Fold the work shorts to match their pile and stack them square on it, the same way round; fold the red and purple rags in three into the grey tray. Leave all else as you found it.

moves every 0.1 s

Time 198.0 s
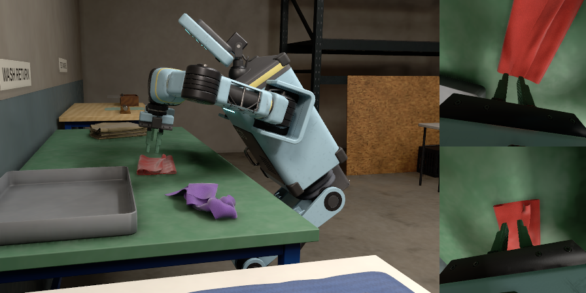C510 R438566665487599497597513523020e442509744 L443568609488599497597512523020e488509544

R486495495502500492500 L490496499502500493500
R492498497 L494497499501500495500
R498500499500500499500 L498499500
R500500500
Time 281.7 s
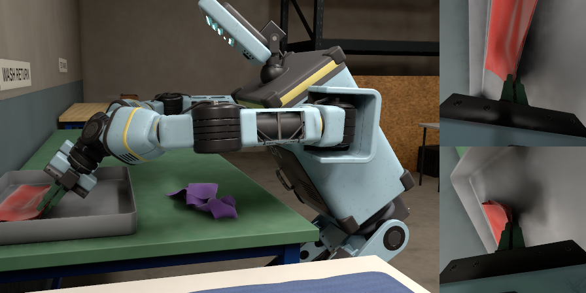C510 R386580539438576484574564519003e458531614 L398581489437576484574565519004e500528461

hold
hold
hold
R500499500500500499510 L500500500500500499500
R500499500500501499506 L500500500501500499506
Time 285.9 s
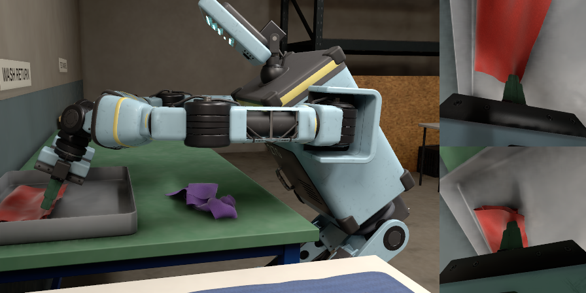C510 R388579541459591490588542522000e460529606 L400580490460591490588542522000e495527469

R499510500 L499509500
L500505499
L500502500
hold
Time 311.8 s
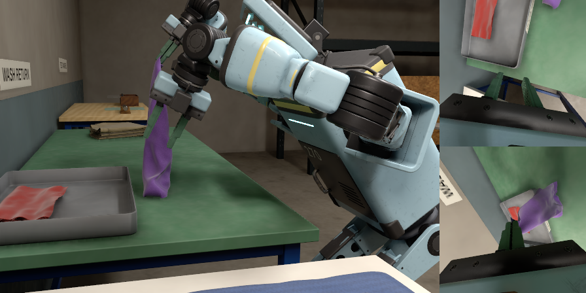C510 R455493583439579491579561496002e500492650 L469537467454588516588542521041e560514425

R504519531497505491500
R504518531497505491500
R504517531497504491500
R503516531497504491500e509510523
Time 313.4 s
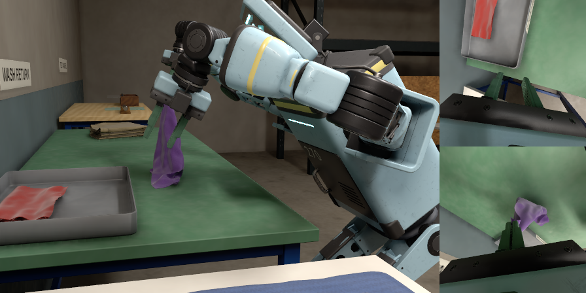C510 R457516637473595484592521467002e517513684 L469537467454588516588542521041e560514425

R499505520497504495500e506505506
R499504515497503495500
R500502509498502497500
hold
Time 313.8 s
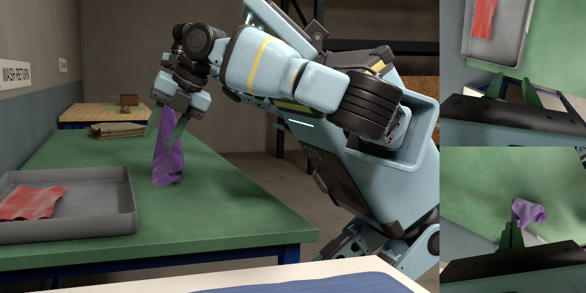C510 R457517643478596481592514463002e518514685 L469537467454588516588542521041e560514425

hold
hold
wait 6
R500500499 B500499500
R500500496 B500497500
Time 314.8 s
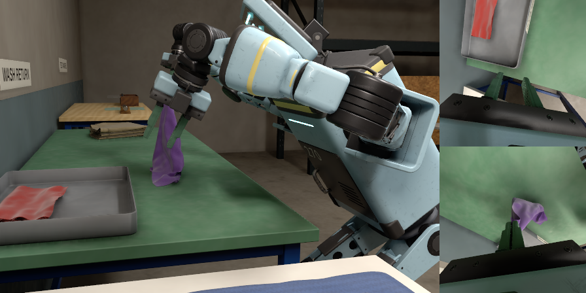C510 R457517642477596481592515463002e518514686 L469537467454588516588542521041e560514425

R501500494 B500494500
R502500493 B500492500
R502500491 B500490500
R503500489 B500488500
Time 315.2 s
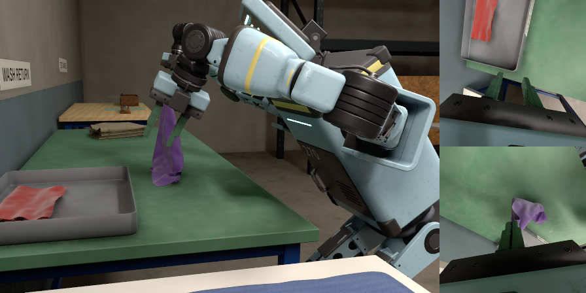C510 R457517642477596482592515463002e517514688 L469537470454588516588542521041e559514428

R503500487 B500486500
R503500486 B501485500
R504500485 B501485500
R504500485 B500485500
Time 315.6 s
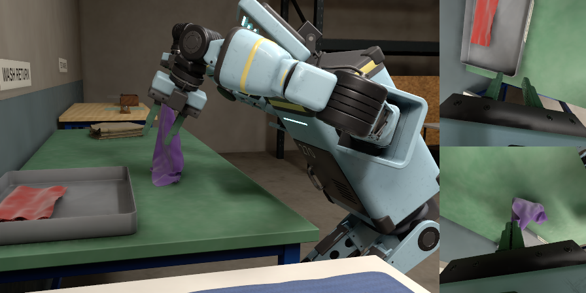C510 R457517642477596482592515463002e513513692 L467537477454588516588542521041e557514434

R504500485 B500485500
R504499486 B500485500
R503500487 B500486500
R502500488 B500488500
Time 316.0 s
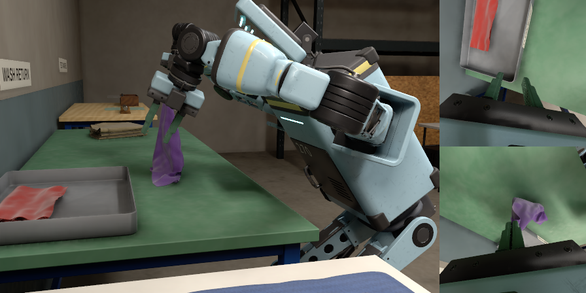C510 R457517642477596482592515463002e510513697 L465537483454588516588542521041e556514440

R502500489 B500490500
R502500491 B500492500
R502500494 B500493500
R501500496
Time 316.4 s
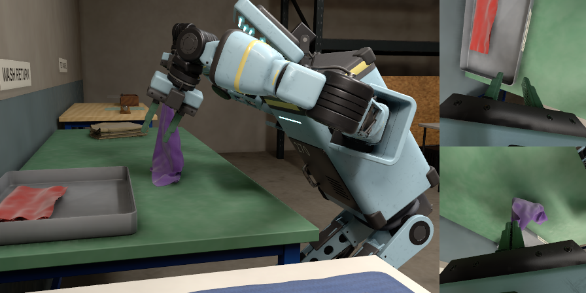C510 R457517643477596482592515463002e508512699 L465536486454588516588542521041e555514444

hold
hold
hold
hold
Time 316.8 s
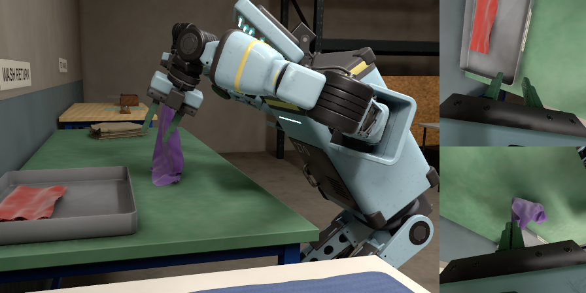C510 R457517642477596482592515463002e508512699 L465537486454588516588542521041e555514444

hold
L499502510499506498500
L498503520497512496497
L497505528497514495500
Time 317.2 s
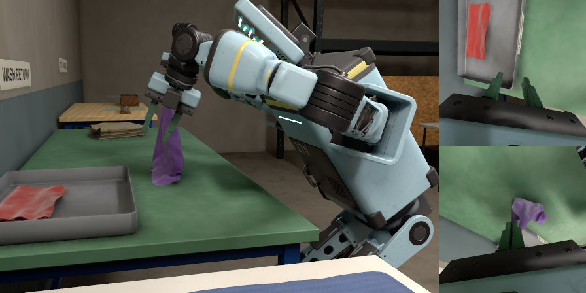C510 R457517642477596482592515463002e508512699 L464537491460590519591539509041e552513446

L497506532497514495500
L498507535497514496500
L498508537497514496500
L497509538497514496500
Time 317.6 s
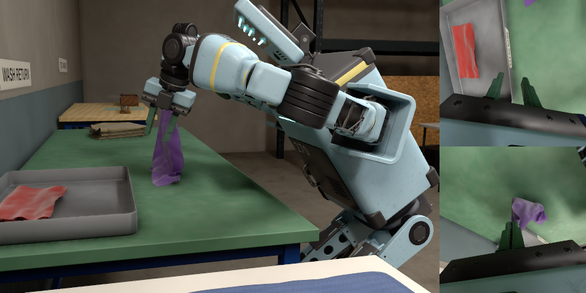C510 R457517642477596482592515463002e508512699 L463540505469592522594534491038e542512453

L496510539497514495500e476495522
L496510540497514495500
L496510540497514496496
L497512539497514496500
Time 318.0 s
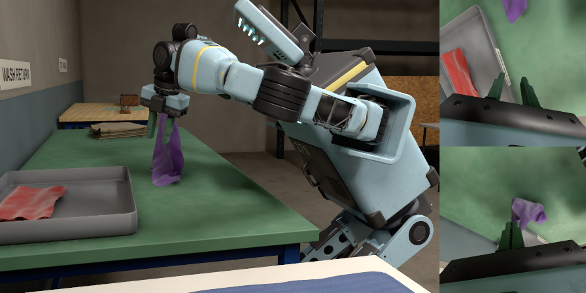C510 R457517642477596482592515463002e508512699 L462545524481596523591526467034e532511463

L497512537497513496500
L497513535496513496500
L496514534495513497500
L496516535495513498500
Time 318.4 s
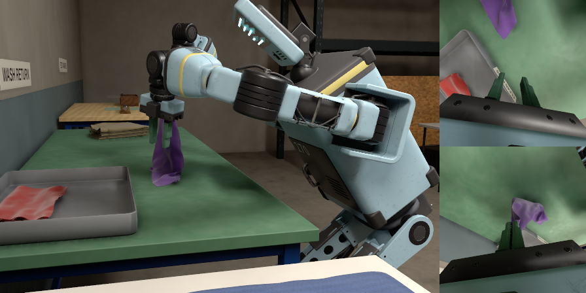C510 R457517642477596482592515463002e508512699 L460551539491598519584518449034e522512476

L496518537495513499500
L497520537494513499500
L497521536494513499497
L496522535494513499500
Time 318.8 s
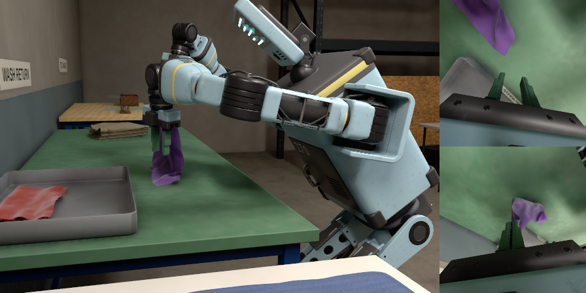C510 R457517642477596482592515463002e508512699 L459560555496599512572511432031e515514491

L496522533495513499500
L497520530495513499500
L498518526495512499500
L498515522494513499500
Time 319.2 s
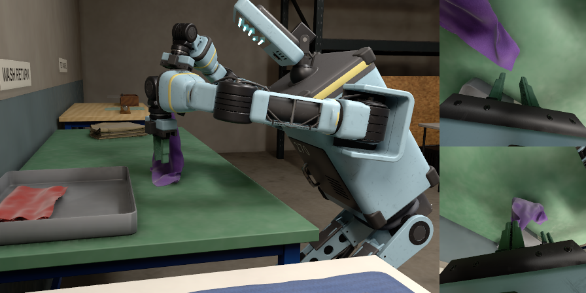C510 R457517642477596482592515463002e508512699 L458568567499600504558504419031e510518506

L498511517495512500500
L499506509497507500500
hold
hold
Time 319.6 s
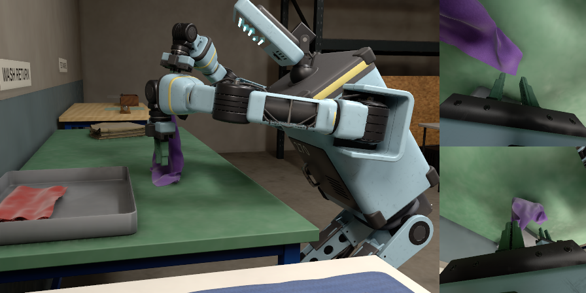C510 R457517642477596482592515463002e508512699 L457570570500600500551500414031e510519514

L500500500500500500500
hold
R500500500 L500501500
L500505500
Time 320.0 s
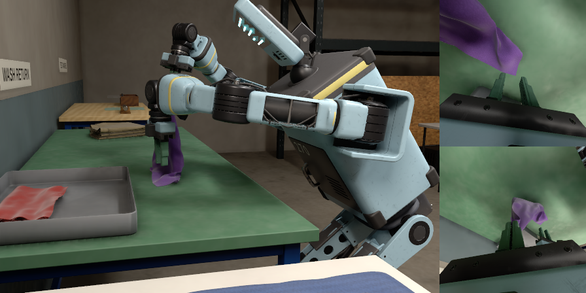C510 R457517642477596482592515463002e508512699 L457570570500600500550500414031e510519514

L500509500
L500513500
L500515500
L500516500
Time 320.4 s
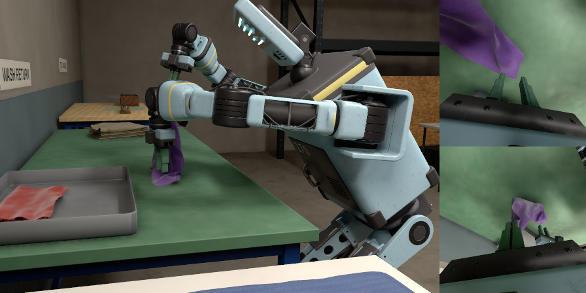C510 R457517642477596482592515463002e508512699 L457576570500600500550500414031e509522513

L499516499
L499516499
L500515500
L500514500500501500500
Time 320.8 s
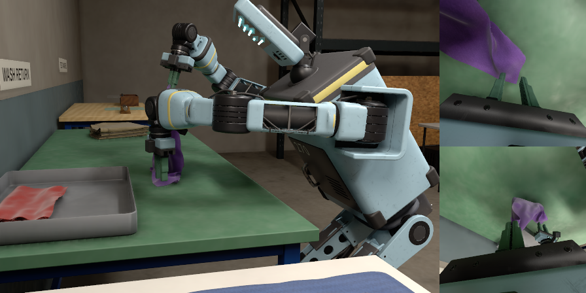C510 R457517642477596482592515463002e508512699 L457583570500600500550500414031e509525513

L500512500
hold
L500502500
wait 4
L500501500
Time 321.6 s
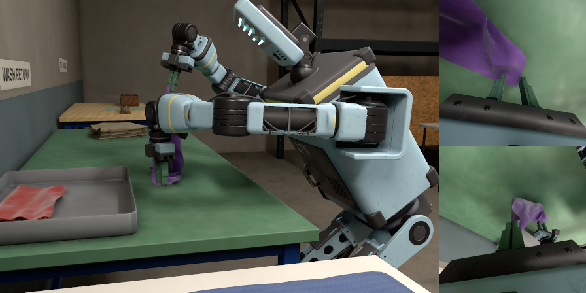C510 R457517642477596482592515463002e508512699 L457585570500600500550500413031e509527513

L500502500
L500503500
L500503500
L500503500500500500497
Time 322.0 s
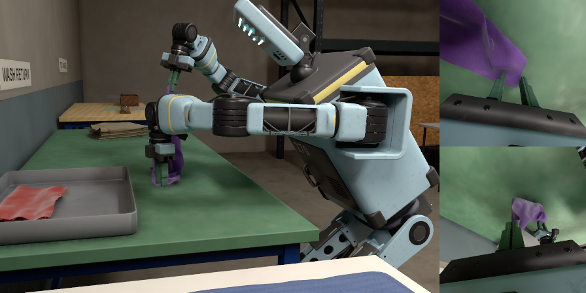C510 R457517642477596482592515463002e508512699 L457586570500600500550500413031e509528513

L500504500500500500496
L500503500500500500490
L500503499499500500503
hold
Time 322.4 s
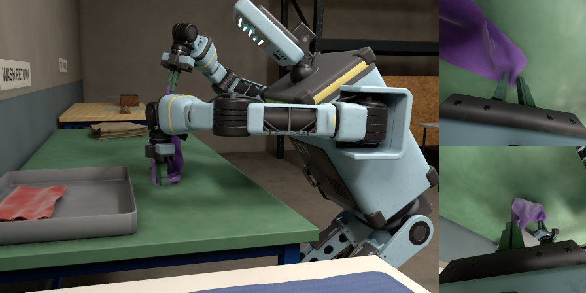C510 R457517642477596482592515463002e508512699 L457586570499600500550500413024e509528513

L501503500
L500503502500500499494
L499503503500500499490
L499503503
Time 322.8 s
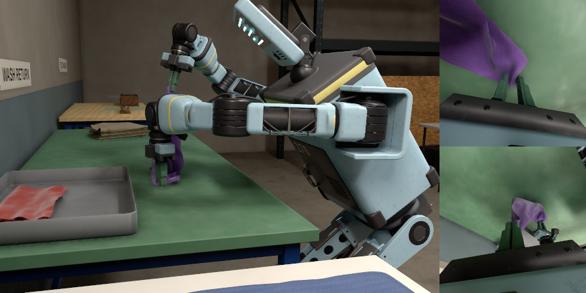C510 R457517642477596482592515463002e508512699 L456586571500600500550500413019e509528514

L499503502500500500492
L499503503
L499504503500500499497
L499503503
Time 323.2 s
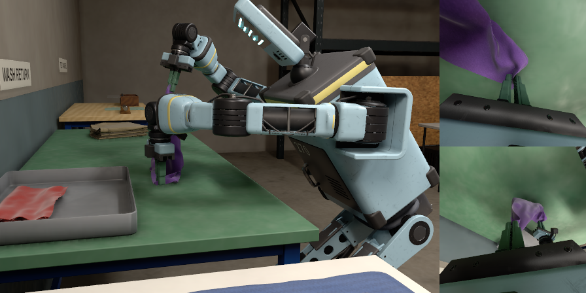C510 R457517642477596482592515463002e508512699 L456586572499600500550500413007e509528515

L499503503500500500495
L498503503
L499503503
hold
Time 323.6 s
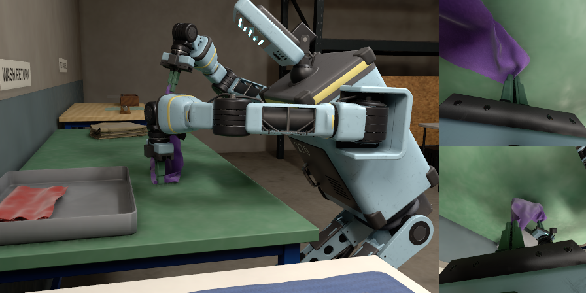C510 R457517642477596482592515463002e508512699 L455586573499600500550501413003e509528517

L500503501
hold
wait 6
R500500500499498500500 L500495499500497499500
R499500500499496501500 L501485498500494499500
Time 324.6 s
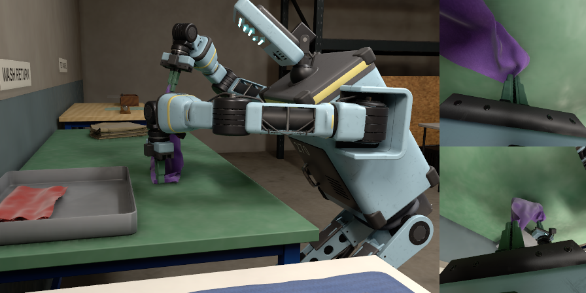C510 R457517642478595480592515465002e508512699 L455585573500600500552500415003e509527517

R499500499498495501500 L502476497500493499500
R500499499498495501500 L503472495500493499500
R500499499498495501500 L504471495501492499500
R499499499498495501500 L504472494501491499500
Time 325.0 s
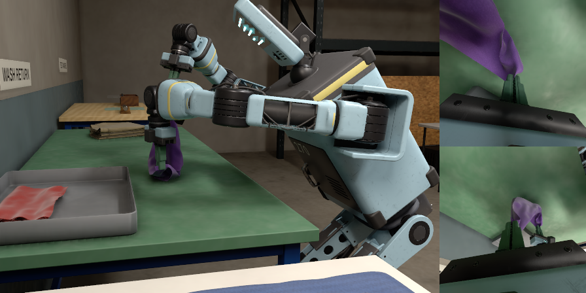C510 R457517642478595477594515471002e508513700 L456574571501600501561500420003e509522515

R499499498498495502500 L505473492503490499500
R499499498498494502500 L505473489506488499500
R499499497498493501500 L507474486507486500500
R499499496497493501500 L508474485507486499500
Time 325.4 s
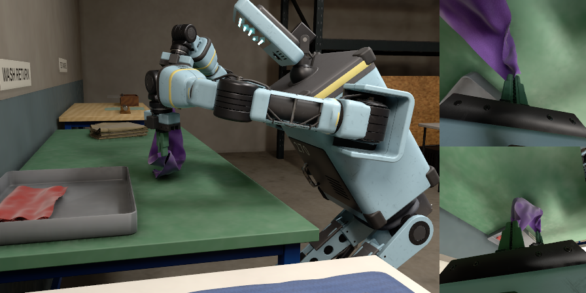C510 R456516641478593471597516480002e508514700 L459561566500600509575506435003e511517506

R498499496497493502500 L508474484506486499500
R498498497498494502500 L509475482506486499500
R498498497498494501500 L509475481507486499500
R498498495497493501500 L510475481507487499500
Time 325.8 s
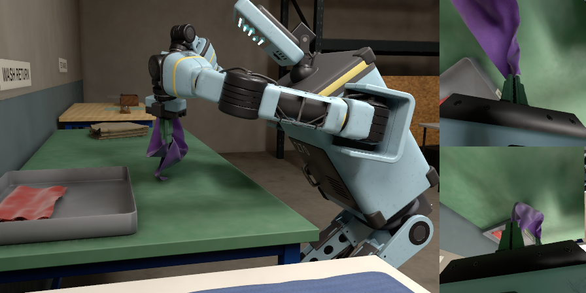C510 R455516639479591466598518488002e508515700 L463550558499598519587511453003e514513494

R498499495497493502500 L510475481507487499500
R498499496498493502500 L509475482507486499500
R498499497498493502500 L508476482506486499500
R498499497497493501500 L508477484506487500500
